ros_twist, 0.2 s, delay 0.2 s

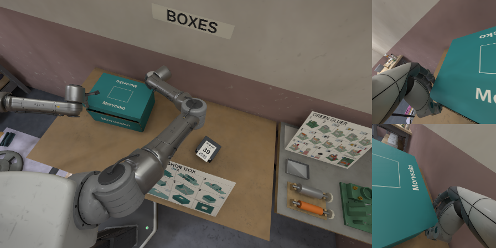R 757 -279 160, -2 7 -100, 87 48 1, 40, tips 13 17 133, 25 84 136, 7 63 136, -11 71 131. L 624 88 192, -4 8 -100, -87 -49 -1, 41, tips 14 -20 134, 25 -86 136, 6 -69 135, -11 -74 132. Base. Camera 28 -373 1062, 44 -11 -89, -8 -99 9

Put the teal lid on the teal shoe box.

right_twist: {linear: {x: 0.013, y: 0.033, z: -0.003}, angular: {x: -0.03, y: 0.03, z: -0.01}}
right_gripper: {position: 0.025}
right_thumb: {thumb_x: 0.000, thumb_y: 0.000, thumb_z: 0.000}
right_index: {index_x: 0.000, index_y: 0.000, index_z: 0.000}
right_middle: {middle_x: 0.000, middle_y: 0.000, middle_z: 0.000}
right_ring: {ring_x: 0.000, ring_y: 0.000, ring_z: 0.000}
left_twist: {linear: {x: 0.017, y: 0.037, z: -0.019}, angular: {x: -0.05, y: -0.01, z: 0.03}}
left_gripper: {position: 0.026}
left_thumb: {thumb_x: 0.000, thumb_y: 0.000, thumb_z: 0.000}
left_index: {index_x: 0.000, index_y: 0.000, index_z: 0.000}
left_middle: {middle_x: 0.000, middle_y: 0.000, middle_z: 0.000}
left_ring: {ring_x: 0.000, ring_y: 0.000, ring_z: 0.000}
cmd_vel: {linear: {x: 0.002, y: 0.003}, angular: {z: 0.00}}
